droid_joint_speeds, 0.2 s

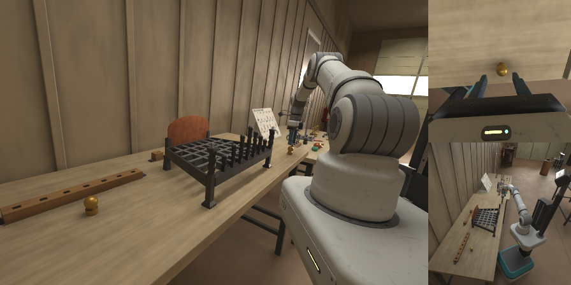R joints 101 63 53 0 65 -65, -74 -709 76, 0 1 -100, -58 -82 -1, 56. Torso joints 511. Base. Camera 339 382 329, 2 -97 -26, -100 -4 7

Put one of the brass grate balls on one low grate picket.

[0.00, 0.13, -0.10, 0.00, -0.03, 0.00, 0.49, 0.000, 0.000, 0.000, 0.00]
